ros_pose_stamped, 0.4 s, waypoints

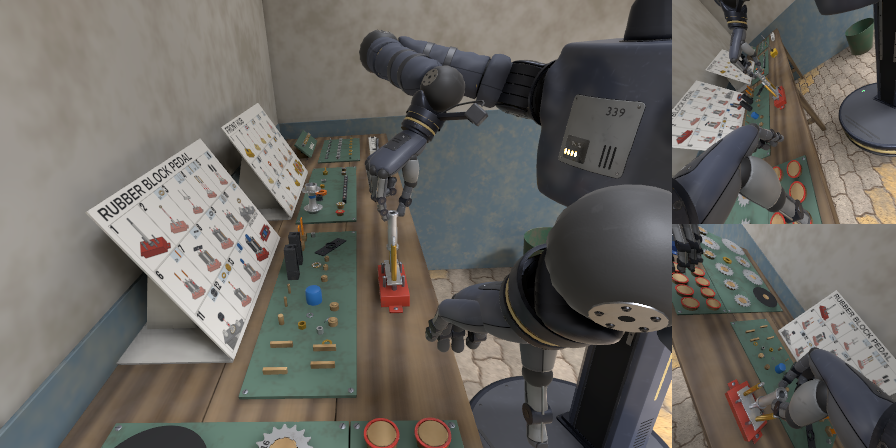R 439 -94 167, 3 -2 -100, 98 17 3, 8, tips 15 30 124, 15 62 126, 6 44 66, -10 42 58, -22 41 53. L 496 265 141, 1 0 -100, 11 99 0, 96, tips 15 12 123, 21 -106 124, 4 -106 125, -13 -107 122, -28 -104 102. Base. Camera 708 494 447, -24 -87 -42, -95 30 -7
right_pose: {position: {x: 0.4390, y: -0.0944, z: 0.1666}, orientation: {x: 0.643, y: 0.766, z: 0.003, w: 0.019}}
right_gripper: {position: 0.0076}
right_thumb: {thumb_x: 0.0149, thumb_y: 0.0301, thumb_z: 0.1244}
right_index: {index_x: 0.0153, index_y: 0.0616, index_z: 0.1261}
right_middle: {middle_x: 0.0061, middle_y: 0.0439, middle_z: 0.0657}
right_ring: {ring_x: -0.0105, ring_y: 0.0416, ring_z: 0.0583}
right_little: {little_x: -0.0219, little_y: 0.0409, little_z: 0.0533}
left_pose: {position: {x: 0.4959, y: 0.2646, z: 0.1406}, orientation: {x: 0.054, y: 0.999, z: 0.001, w: 0.005}}
left_gripper: {position: 0.0960}
left_thumb: {thumb_x: 0.0150, thumb_y: 0.0120, thumb_z: 0.1231}
left_index: {index_x: 0.0211, index_y: -0.1057, index_z: 0.1242}
left_middle: {middle_x: 0.0040, middle_y: -0.1062, middle_z: 0.1253}
left_ring: {ring_x: -0.0126, ring_y: -0.1069, ring_z: 0.1215}
left_little: {little_x: -0.0282, little_y: -0.1044, little_z: 0.1022}
base: {forward: 0.0000, left: 0.0000, turn_left: 0.000}

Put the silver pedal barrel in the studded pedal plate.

right_pose: {position: {x: 0.4390, y: -0.0947, z: 0.1235}, orientation: {x: 0.643, y: 0.766, z: 0.004, w: 0.019}}
right_gripper: {position: 0.0000}
right_thumb: {thumb_x: 0.0151, thumb_y: 0.0382, thumb_z: 0.1225}
right_index: {index_x: 0.0164, index_y: 0.0529, index_z: 0.1238}
right_middle: {middle_x: 0.0060, middle_y: 0.0437, middle_z: 0.0664}
right_ring: {ring_x: -0.0106, ring_y: 0.0418, ring_z: 0.0581}
right_little: {little_x: -0.0210, little_y: 0.0408, little_z: 0.0536}
left_pose: {position: {x: 0.4960, y: 0.2646, z: 0.1405}, orientation: {x: 0.054, y: 0.999, z: 0.001, w: 0.005}}
